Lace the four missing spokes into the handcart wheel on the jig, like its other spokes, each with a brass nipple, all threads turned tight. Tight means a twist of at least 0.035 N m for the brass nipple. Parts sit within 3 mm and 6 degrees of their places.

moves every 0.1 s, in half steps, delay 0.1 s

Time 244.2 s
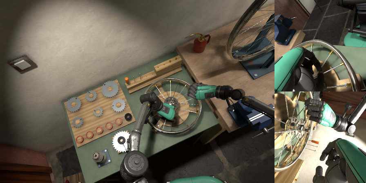C565 R542740360461550577411500455006t518532606i518562608m506544574r490540566l479539559e640697277 L508770326496600499406497535001t518465606i519443608m506456566r490458559l478459552e473695262

L498464499m500500506
L494464498497492492500i499499500m500500504r500501505
L491460498491482479500r500500502l500500502
L488450495486474467500r500500502
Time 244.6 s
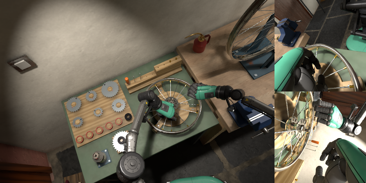C565 R543740360461550577411500455006t518532606i518562608m506544574r490540566l479539559e640697277 L507763326500600497405501531006t518468606i518438608m507457573r490460565l478460556e470692261

L488436492484470457500m500500501
L491424489484472452500l501500501
L496420486485478447500
L503414481484484444500
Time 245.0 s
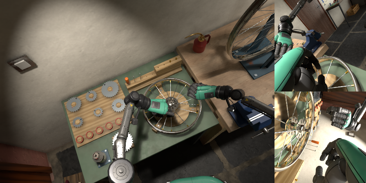C565 R542740360461550577411500455006t518532606i518562608m506544574r490540566l479539559e640697277 L506748324534594489407535509006t518468606i518438608m507457574r490459566l478460558e461693256

L510408479489490443500l500501501
L518404476496498441500e472510474
L525402474500504442500e480510480
L532404469504508443500l501500501e486514485
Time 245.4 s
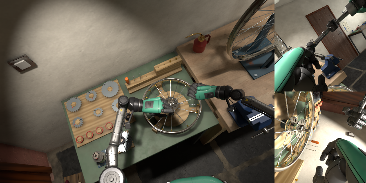C565 R542740360461550577411500455006t518532606i518562608m506544574r490540566l479539559e640697277 L510730320566574487425567501006t518468606i518438608m507457574r490460566l478461559e454696249

L537404469510512445500l501500501
L543404468514514446500
L546408468517516449500
L551410468518516452500
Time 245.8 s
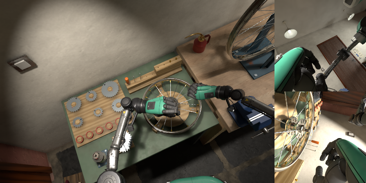C565 R542740360461550577411500455006t518532606i518562608m506544574r490540566l479539559e640697277 L519705312590540484462592513006t518468606i518438608m507457574r490460566l479461560e452698247

L554410468519516453500
L557410467520516452500
L557416467518516455500
L546434474513512464500e526506522
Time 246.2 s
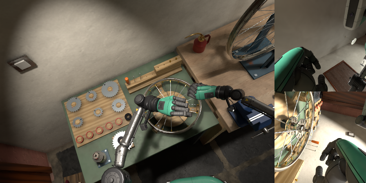C565 R542740360461550577411500455006t518532606i518562608m506544574r490540566l479539559e640697277 L531684306597509477498595530006t518468606i518438608m507457574r490460566l479461560e456701250

L533456483509508474500
L516478490505504485500
R500498500 L505492497
hold
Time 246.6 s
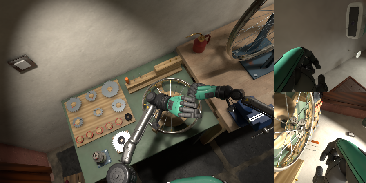C565 R543740360461550577411500455006t518532606i518562608m506544574r490540566l479539559e640697277 L537675302596495472515593535006t518468606i518438608m507457574r490460566l479461560e460703253

hold
hold
B503500504
B509502510
B516503517
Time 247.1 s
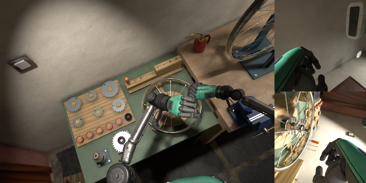C565 R542740360461550577411500455006t518532606i518562608m506544574r490540566l479539559e640697278 L536675302596495472515593535006t518468606i518438608m507457574r490460566l479461560e460703253

B522504523
B526505529
B530507533
B533507536
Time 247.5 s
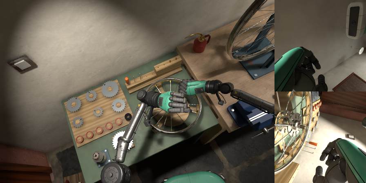C565 R531740365457550575413500450006t518532606i518562608m506544574r490540566l479539559e631697291 L528675308597495478513593536006t518468606i518438608m507457574r490460566l479461560e454703255

B535507538
B535507539
B534507538
B532507536
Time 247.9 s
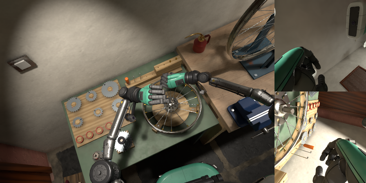C565 R504740376448550569420500440006t518532606i518562608m506544574r490540566l479539559e615697313 L509675319599495490508593537006t518468606i518438608m507457574r490460566l479461560e443703257

B529506532
B525505527
B520504522
B514503515
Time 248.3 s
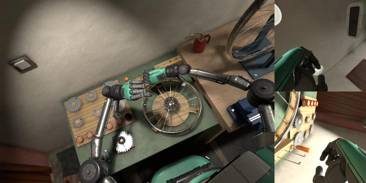C565 R482741383441550563427500432006t518532606i518562608m506544574r490540566l479539559e599697330 L492676326600495500505593537006t518468606i518438608m507457574r490460566l479461560e433703257

B507501508
hold
hold
hold
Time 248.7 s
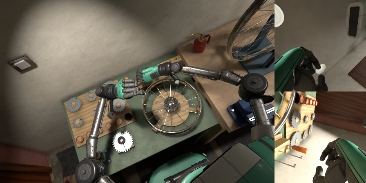C565 R475741384439550562429500430006t518532606i518562608m506544574r490540566l479539559e594697335 L487676328600495503504593537006t518468606i518438608m507457574r490460566l479461560e430703257

hold
hold
R498532511
R500562518500502500500
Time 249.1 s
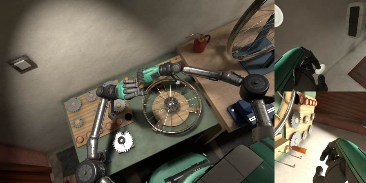C565 R476740384439550562429500430006t518532606i518562608m506544574r490540566l479539559e594697335 L488675327600495503503593538006t518468606i518438608m507457574r490460566l479461560e431703257

R501574520
R500566518500502500500
R500542513
hold
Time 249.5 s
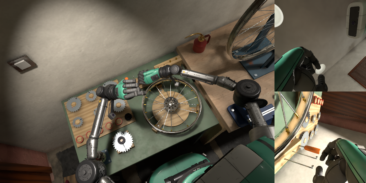C565 R476755388440550562428500431006t518532606i518562608m506544574r490540566l479539559e590707333 L488675327600495503503593538006t518468606i518438608m507457574r490460566l479461560e430703257

R500500500
hold
hold
hold
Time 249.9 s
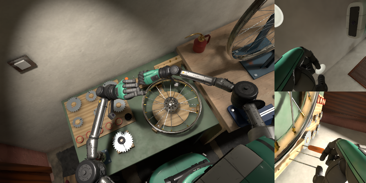C565 R476757389440550562428500431006t518532606i518562608m506544574r490540566l479539559e589709333 L488675327600495503503593538006t518468606i518438608m507457574r490460566l479461560e430703257

R491506511
R482514521
R482516521
R486510517
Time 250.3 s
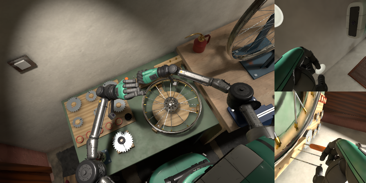C565 R473759391440550562428500431006t518532606i518562608m506544574r490540566l479539559e585710332 L488675327600495503503593538006t518468606i518438608m507457574r490460566l479461560e430703257

R491508511
R492506509
hold
hold
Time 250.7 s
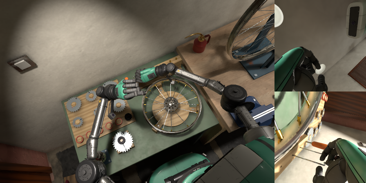C565 R471760394440550562428500431006t518532606i518562608m506544574r490540566l479539559e578712331 L488675327600495503503593538006t518468606i518438608m507457574r490460566l479461560e430703257

hold
Rt500505501i501495500
hold
R500500500t500504500i501495500
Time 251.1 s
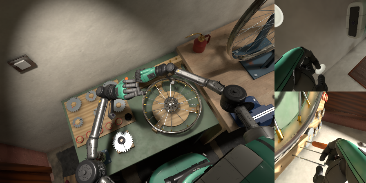C565 R471760394440550562428500431005t518533606i518561608m506544574r490540566l479539559e578712331 L488675327600495503503593538006t518468606i518438608m507457574r490460566l479461560e430703257

Ri500495500
Ri500495500
Rt500501500i501495499
Rt500502500i501496499m500500501
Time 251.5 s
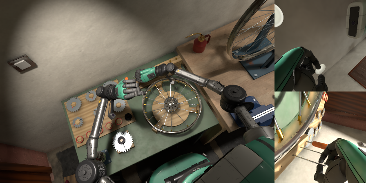C565 R471760394440550562428500431000t518537606i519554609m506544574r490540566l479539559e578712331 L488675327600495503503593538006t518468606i518438608m507457574r490460566l479461560e430703257

Rt500503500
Rt500504500
Rt500500499
Rt500502498i500496498m500500498r500500498l500500499
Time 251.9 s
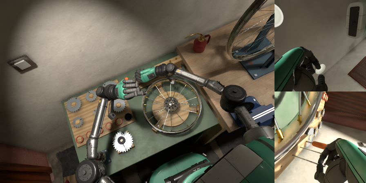C565 R471760394440550562428500431000t518539607i520552608m506544574r490540566l479539559e578712331 L488675327600495503503593538006t518468606i518438608m507457574r490460566l479461560e430703257

Rt500503497i500495497m500500497r500500497l500500497
Rm500500497l501500497
R500492500m500500497r500500497
R501482498m500500497r500500497l501501498
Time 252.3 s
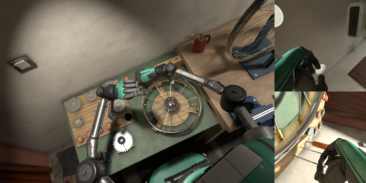C565 R471760394440550562428500431000t517538606i519551608m506544572r490540564l479539557e578712331 L488675327600495503503593538006t518468606i518438608m507457574r490460566l479461560e430703257

R501468498m500500497l500500498
R500456500m500500497r500500497l500500498
R500446500
R500444497m500500497r500501498l500501498
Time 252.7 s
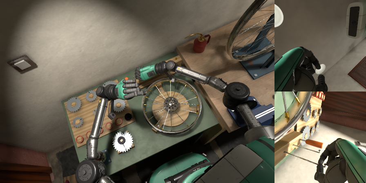C565 R471753394440550562428500431000t517538606i519551608m506544568r491540560l479540554e580708332 L488675327600495503503593538006t518468606i518438608m507457574r490460566l479461560e430703257

R500454500
R500478500
Rm500500499r499501499l500501499
hold
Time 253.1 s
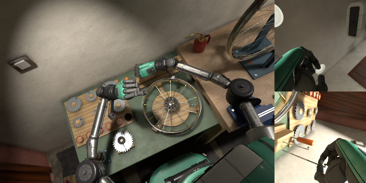C565 R471745394440550562428500431000t517538606i519551608m506544565r491541559l479540553e582703334 L488675327600495503503593538006t518468606i518438608m507457574r490460566l479461560e430703257

hold
R501486496494506510500 L511498502499500504500
R504472493486514522500 L519498506498500509500
R509458487477518533500 L516498503499502507500
